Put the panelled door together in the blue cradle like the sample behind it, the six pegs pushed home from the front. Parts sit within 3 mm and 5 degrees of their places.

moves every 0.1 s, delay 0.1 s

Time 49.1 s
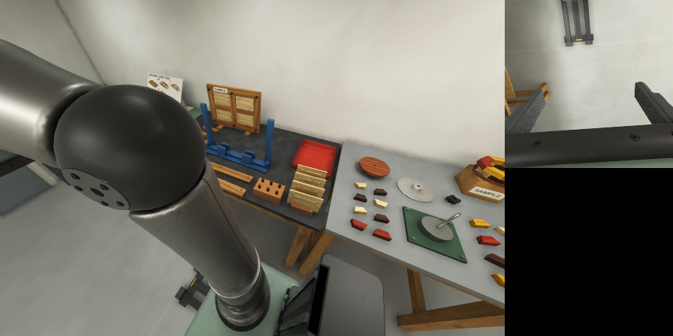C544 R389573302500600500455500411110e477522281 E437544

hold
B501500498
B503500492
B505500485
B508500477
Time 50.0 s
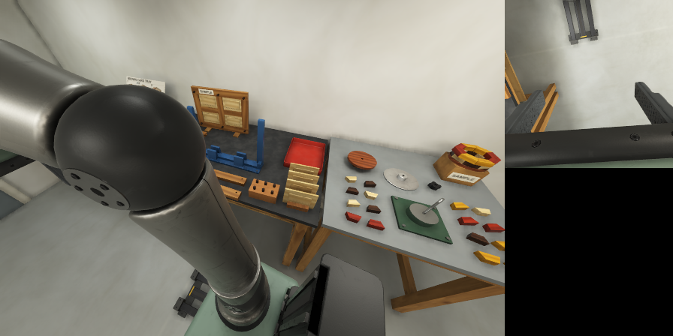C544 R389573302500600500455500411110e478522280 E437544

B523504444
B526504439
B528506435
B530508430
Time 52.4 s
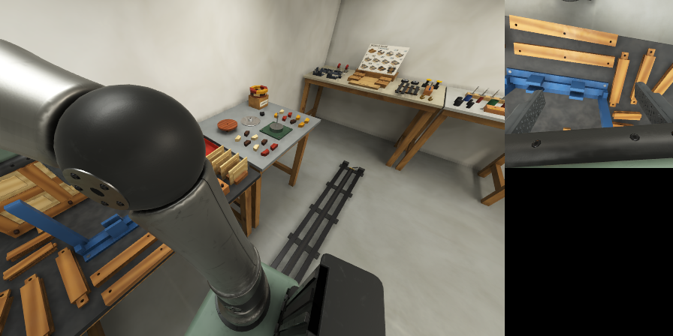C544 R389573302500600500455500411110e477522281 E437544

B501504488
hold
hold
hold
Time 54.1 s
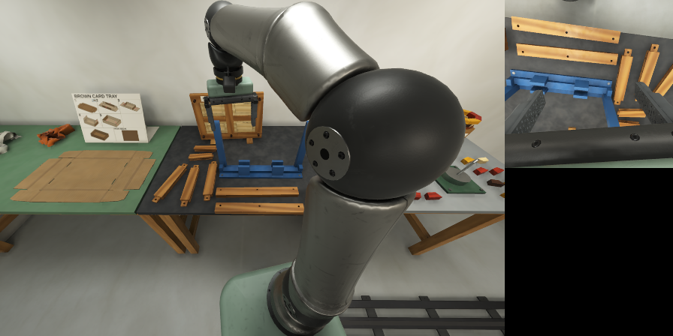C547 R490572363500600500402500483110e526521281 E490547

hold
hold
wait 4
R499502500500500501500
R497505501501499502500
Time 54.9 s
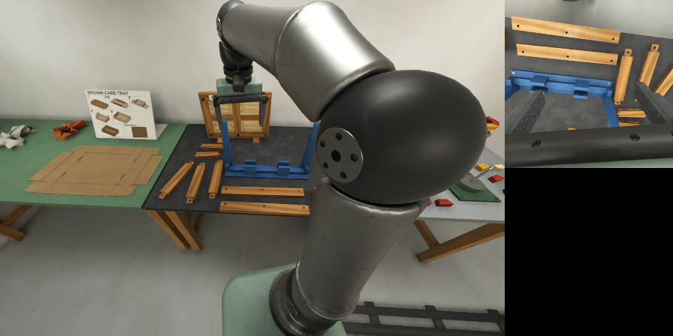C547 R492572363500600500401500484110e526521280 E491547

R496508501501498503500
R494510501501498503500
R492513502502498504500
R490515502503498506500
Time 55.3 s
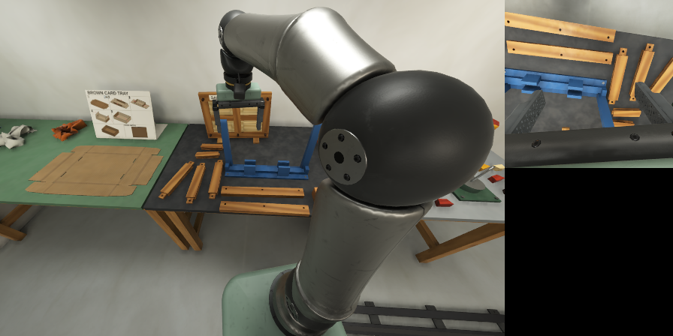C547 R489577364494600502402495481110e527521279 E491547

R490518501503498507500
R488520501503498507500
R487522501504498508500
R487524500505498508500
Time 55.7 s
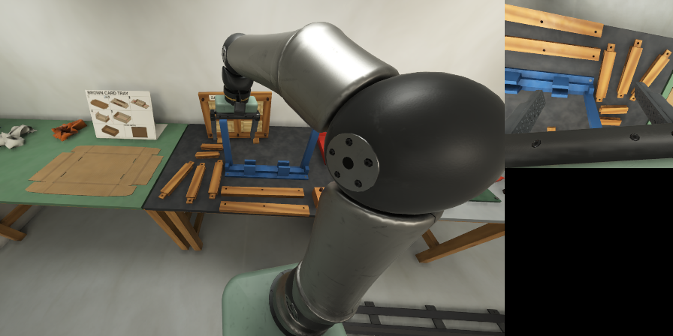C547 R483586365483598507404485477110e528521277 E491547

R488525500506499508500
R488526500507500509500
R490527498507501509500
R492529497508502508500
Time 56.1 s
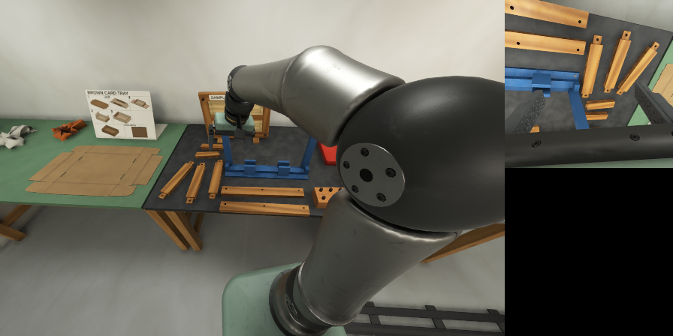C547 R479597364472595515406476475110e529521275 E491547

R495530498509504507500
R499531497509505506500e499499489
R504532496510506504500e496500489
R510538496512508503500e496500488
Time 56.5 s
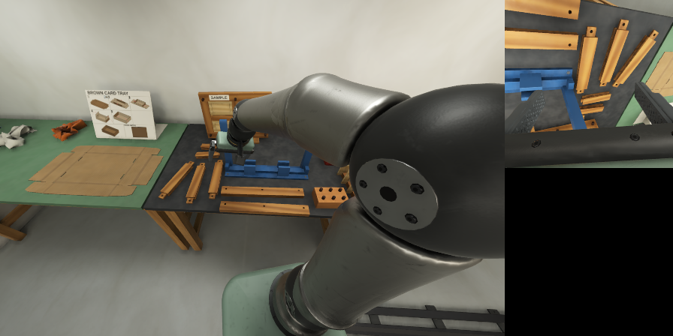C547 R477610363464588530407470477110e530520270 E491547

R515538497514509501500e496500491
R516530500514509499500e497500496
R514524503514508497500e497500501
R511518507515507496500
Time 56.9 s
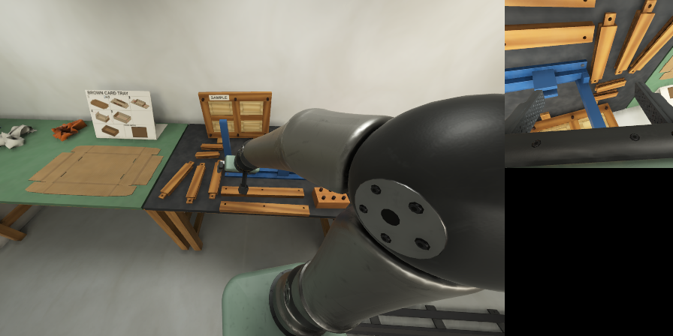C547 R483624363469581550405474483110e529520268 E491547

R506511511516505497500
R500504514517504498500
R494497516518503499500
R488491516518502500500e504503526
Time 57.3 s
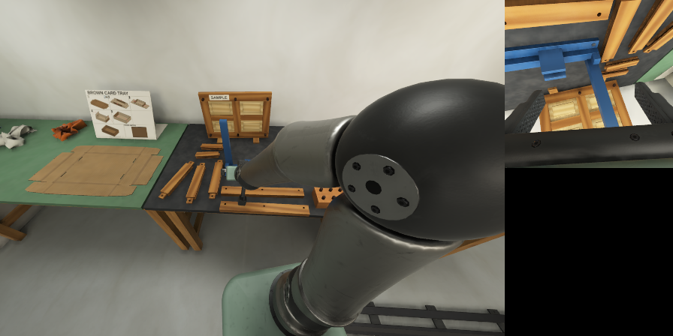C547 R484627369477564573403482484110e528521276 E491547

R483486515519501502500e506504529
R483481513520501504500e507505530
R482478509519502505500e508507531
R486476507518503506500e511508532
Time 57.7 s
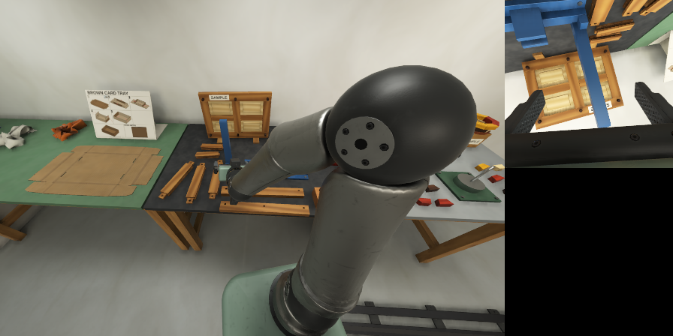C547 R477621374476543587403483482110e531522285 E491547

R493478505516505505500e515511536
R504484503512509502500e520515540
R516494503505512497500e527519541
R526506502497514493500e533521538
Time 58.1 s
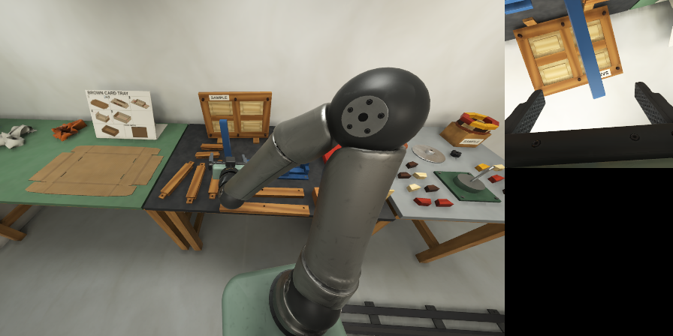C547 R476613375484523596402482489110e537527301 E491547

R531515500490513491500e537523534
R532520496484511489500e541524528
R532521492480509489500e543525521
R529520488478506491500e544526515
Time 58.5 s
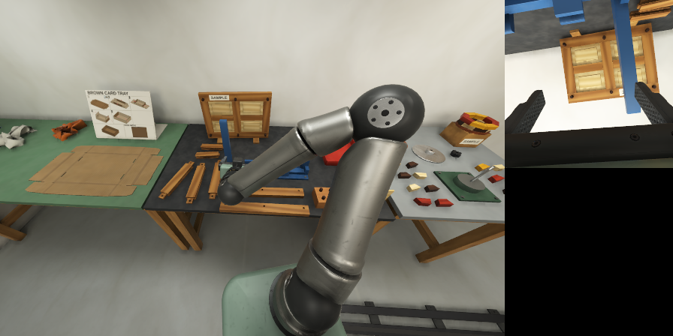C547 R492621374509545589401499510110e558540317 E491547

R525516485478502493500e543526510
R522512483478500494500e542526506
R520508482479498496500e540526502
R518504481481496498500e539525498
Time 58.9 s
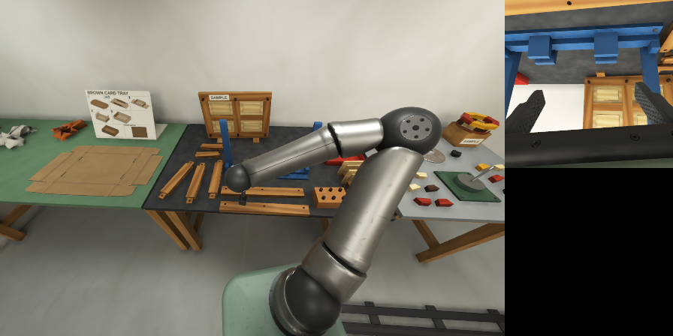C547 R501626367515568572401511510110e573548320 E491547

R516500481483495500500e536524495
R513498482484494501500e533524493
R511496482486493502500e530523492
R510495483488493503500
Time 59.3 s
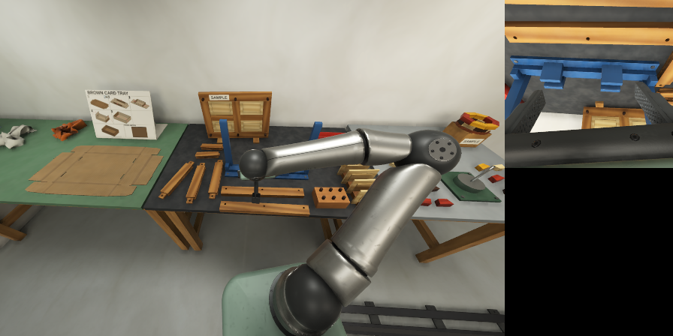C547 R508625358508586551401511496110e593562317 E491547

R509494484490493503500
R508493486491493503500
R507493488493494504500
R506494490495495503500
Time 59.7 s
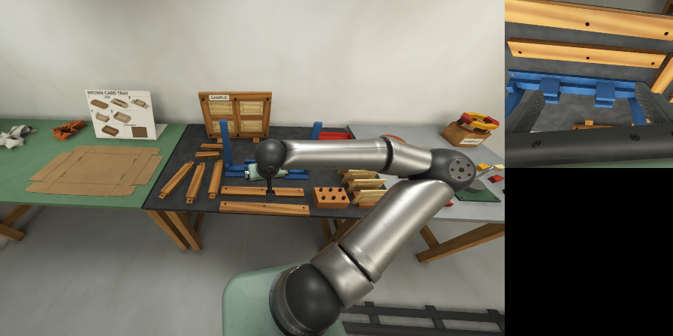C547 R512623352499592540401506486110e600568314 E491547

R505494492496495502500
R503495494496496502500
R502497495497498502500
hold
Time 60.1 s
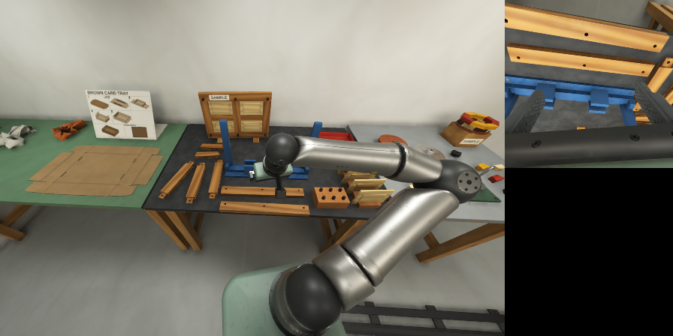C547 R514620348493594533402500479110e606574310 E491547

R501500499
hold
hold
hold
R500504504499507501460
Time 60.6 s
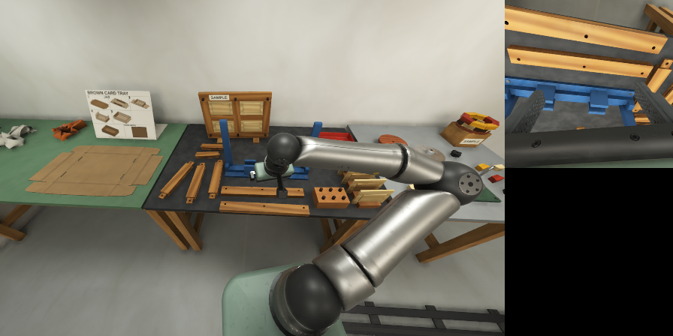C547 R514620348493594533402500479110e606574310 E491547

R500509508498514502460
R499511510497517503470
R500511509497518503500
R500511509497518502500
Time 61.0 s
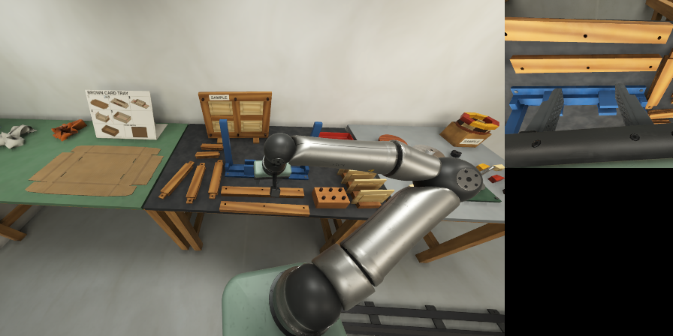C547 R514624351496595531400497496063e604571311 E491547

R499511509497518502500
R500511509497518503500
R500511509497518503500
R500511510497518503500
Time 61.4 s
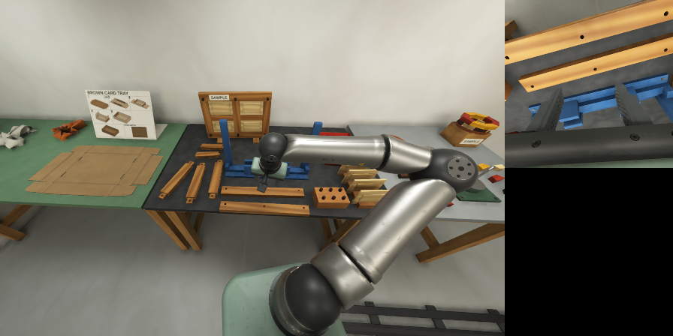C547 R514629355501596527403494525063e600567313 E491547

R499511510497518502500
R499511509497518502500e492498509
R499511509497518503500e494501508
R500511509498518503500e494500507
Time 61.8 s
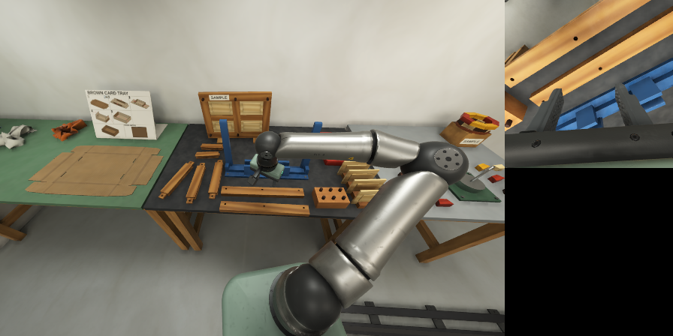C547 R513634360504598521416492554063e595566318 E491547

R500511508498518502500
R499511509497518503500
R499511509497518503500
R499511509497518503500
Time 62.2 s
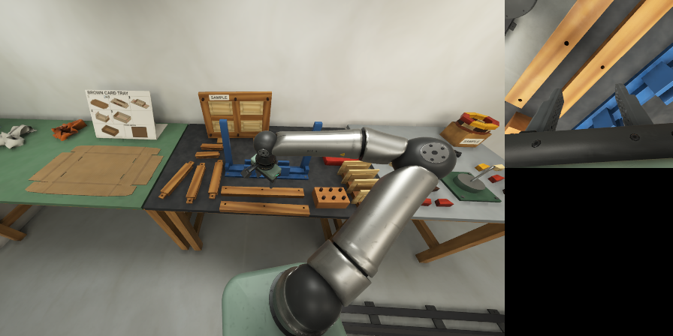C547 R513639364505599515436492576063e592565321 E491547

R499511509497518503500
R499511509497518502500e495505510
R499511509497518502500
R499511509497518503500
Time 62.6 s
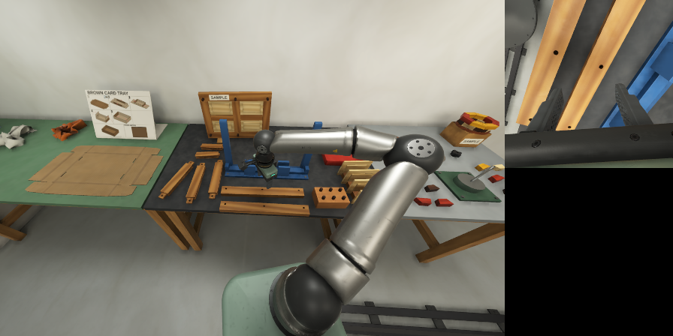C547 R513645368505599509460494591063e589567325 E491547

R499511509497518503500
R499511509497518503500
R498511509497518503500
R499509508498516502500
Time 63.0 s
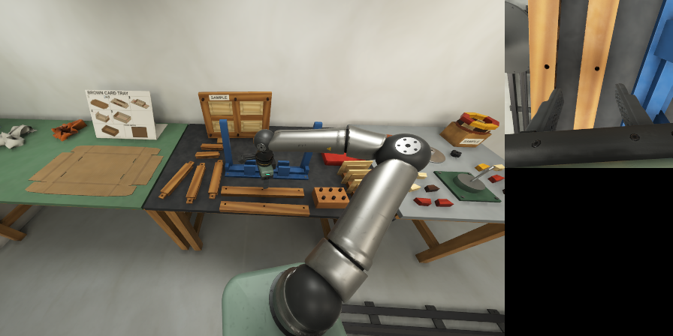C547 R512650372502600503487497599063e588569328 E491547

R499508506498512501500
R499504503499507501500
hold
hold
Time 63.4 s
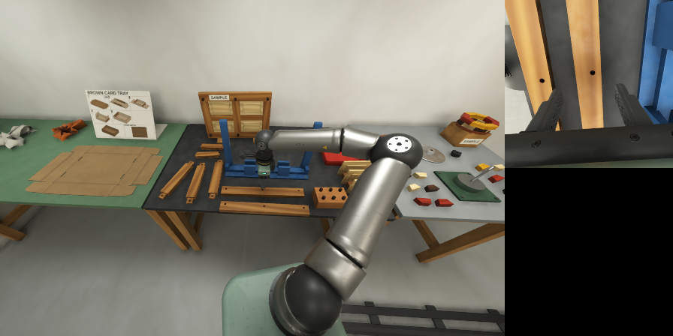C547 R512652374500600500503500600063e587569329 E491547

hold
R500515500e502510505
R501529500
R501534500
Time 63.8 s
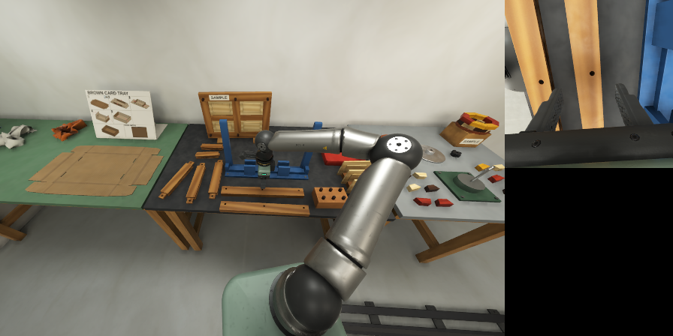C547 R512657374500600500503500600063e587573331 E491547

R500532499
R500529499
R500523500e501513507
R500512500
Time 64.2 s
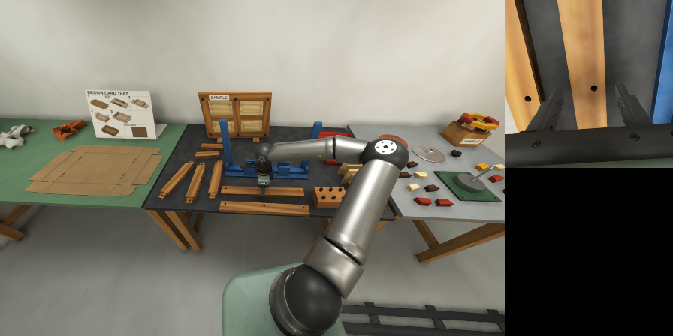C547 R512670374501600500503500600063e587579335 E491547

R500504500
hold
R500500500499500500460
R500500500499500500460
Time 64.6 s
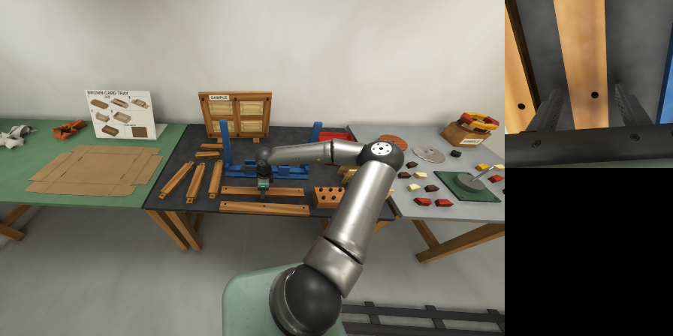C547 R512673374500600500503500600063e587580336 E491547

R500500500500500500460
R500500500501500500490
R500500500500500500490
R500500500500500500490
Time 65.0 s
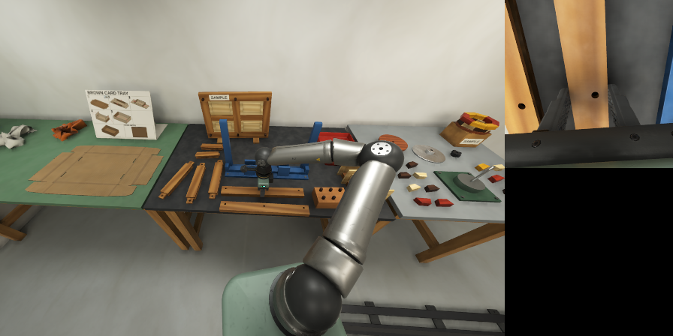C547 R512673374500600500503500600045e587580336 E491547

hold
hold
hold
hold
R500486500
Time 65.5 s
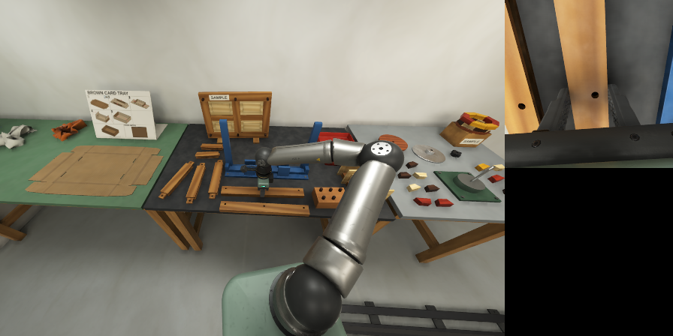C547 R512673374500600500503500600045e587580336 E491547

R500473501501500500500
R501471505506500500500
R503475511512500500500e504482485
R504481514516500499500e504484486
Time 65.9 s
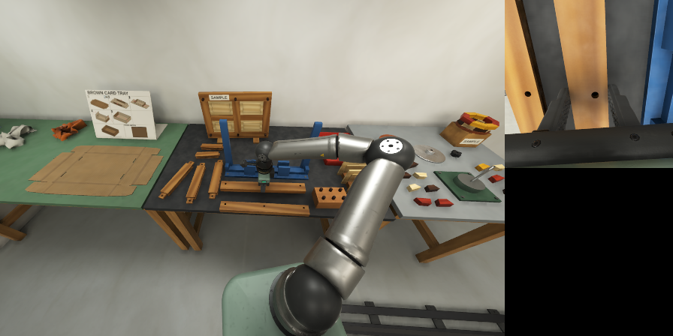C547 R513662375500600507503493600045e587574332 E491547

R505488515518500499500e502484487
R504492515518500499500
R504493514518500499500
R503493513519500500500
